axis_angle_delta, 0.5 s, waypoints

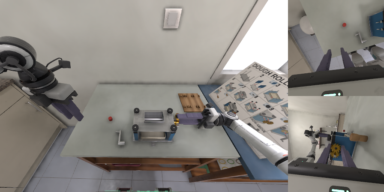R 409 -177 88, 0 100 0, -2 0 -100, 39. L 370 290 177, 0 0 -100, -19 -98 0, 37. Base. Head 0 46. Camera 151 0 525, 70 0 -72, 0 -100 0

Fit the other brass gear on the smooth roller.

right position: 0.0 0.9 0.0; rotation: 0.01 1.00 0.01 8.0; gripper: 0.1
left position: 0.0 0.0 0.0
base: 0.0 0.0 0.0
head: -0.1 0.0
